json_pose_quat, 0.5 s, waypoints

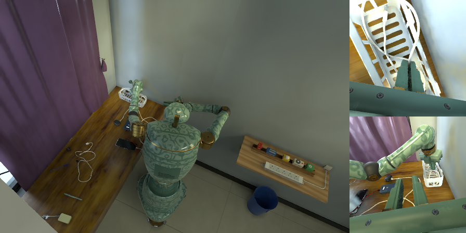R 473 100 488, 15 97 -18, 99 -15 2, 19. L 657 391 312, 23 18 -96, 62 -79 0, 3. Base. Camera -886 57 2120, 61 -3 -80, 11 -99 12
{"right": {"position": [0.473, 0.100, 0.488], "rotation": [0.412, -0.580, -0.505, -0.489], "gripper": 0.019}, "left": {"position": [0.657, 0.391, 0.312], "rotation": [0.047, -0.935, -0.323, -0.140], "gripper": 0.003}, "base": [0.000, 0.000, 0.000]}

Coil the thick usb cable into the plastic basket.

{"left": {"position": [0.646, 0.387, 0.294], "rotation": [0.031, -0.897, -0.436, -0.067], "gripper": 0.004}}
